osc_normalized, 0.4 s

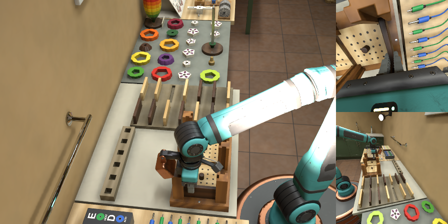R 481 -9 881, 0 0 -100, 41 91 0, 11. Camera 723 760 1928, -17 -73 -66, -96 27 -5

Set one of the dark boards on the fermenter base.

[0.005, -0.002, -0.005, -0.006, -0.003, 0.000, 0.39]
